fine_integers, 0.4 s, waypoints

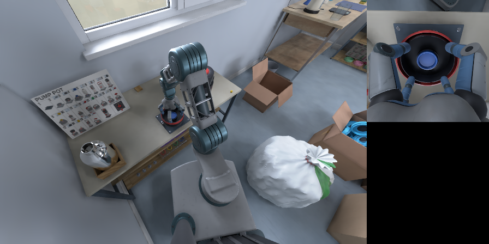R 548 154 71, 0 -1 -100, 24 97 -1, 112, tips 0 -66 157, 66 0 157, 0 65 157, -66 0 157. Base. Camera 6 153 789, 54 -8 -84, -14 -99 0
54786,15382,7110,3778,31173,-133,11172,0,-6556,15690,6603,0,15704,0,6516,15702,-6575,0,15729,0,0,0

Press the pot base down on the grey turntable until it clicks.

54775,15292,6884,3767,31141,-54,11194,0,-6518,15725,6502,0,15804,0,6528,15788,-6519,0,15717,-6,1,2
